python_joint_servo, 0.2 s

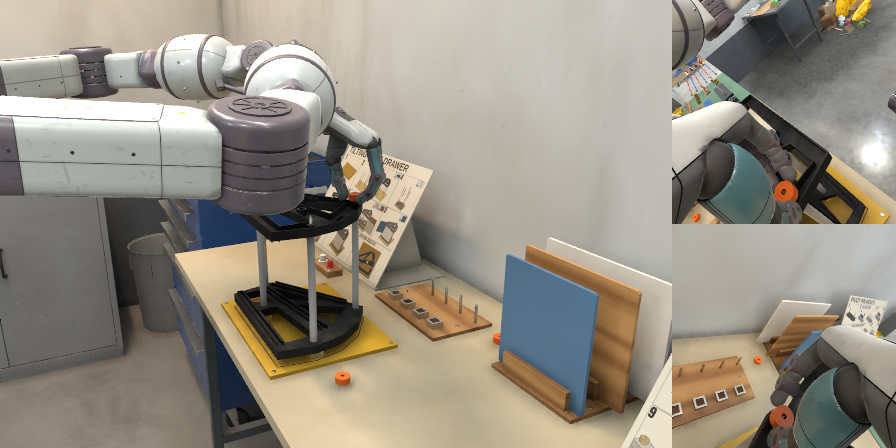R joints 109 19 -78 89 48 -115 108, 808 -17 276, 0 0 -100, 65 -76 0, 20, tips 20 37 153, 34 78 155, 9 77 154. L joints 118 50 -91 95 126 -75 -67, 679 161 277, 0 0 -100, 32 95 0, 20, tips 23 -38 153, 33 -79 154, 9 -78 154. Torso joints 464. Base. Camera 330 -981 547, 40 87 -30, 91 -42 -1
right.servo_j([1.896, 0.336, -1.359, 1.561, 0.842, -2.006, 1.877])
right.gripper.move(0.020)
right.move_thumb(0.020, 0.037, 0.153)
right.move_index(0.034, 0.078, 0.155)
right.move_middle(0.009, 0.077, 0.154)
left.servo_j([2.057, 0.870, -1.581, 1.663, 2.198, -1.317, -1.168])
left.gripper.move(0.020)
left.move_thumb(0.023, -0.038, 0.153)
left.move_index(0.033, -0.079, 0.154)
left.move_middle(0.009, -0.078, 0.154)
torso.move(0.464)
base.move(0.000, 0.000, 0.000)

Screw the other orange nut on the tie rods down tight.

right.servo_j([1.896, 0.336, -1.359, 1.561, 0.843, -2.007, 1.876])
right.gripper.move(0.030)
right.move_thumb(0.021, 0.032, 0.153)
right.move_index(0.034, 0.083, 0.155)
right.move_middle(0.009, 0.083, 0.154)
left.servo_j([2.057, 0.871, -1.581, 1.665, 2.198, -1.316, -1.166])
left.gripper.move(0.027)
left.move_thumb(0.023, -0.035, 0.153)
left.move_index(0.033, -0.082, 0.154)
left.move_middle(0.009, -0.081, 0.154)
